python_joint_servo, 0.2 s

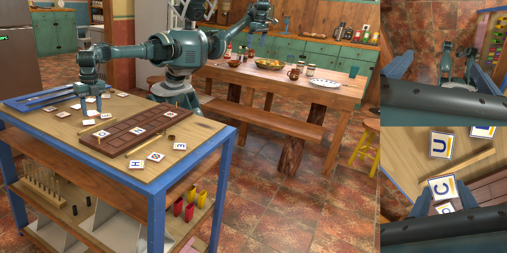R joints 87 100 -79 69 -92 97 -33, 262 -710 98, 1 0 -100, -2 100 0, 49. L joints 153 49 -119 107 -47 100 -128, 349 228 311, 0 0 -100, 0 -100 0, 110. Torso joints 337. Base. Camera 1274 -1145 557, -64 63 -43, 67 74 7
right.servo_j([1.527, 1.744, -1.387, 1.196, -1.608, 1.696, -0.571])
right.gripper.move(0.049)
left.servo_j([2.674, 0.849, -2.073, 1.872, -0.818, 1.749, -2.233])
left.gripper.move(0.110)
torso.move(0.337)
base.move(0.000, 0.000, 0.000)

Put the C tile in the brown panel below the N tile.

right.servo_j([1.504, 1.737, -1.374, 1.253, -1.589, 1.689, -0.848])
right.gripper.move(0.040)
left.servo_j([2.673, 0.850, -2.074, 1.874, -0.819, 1.747, -2.233])
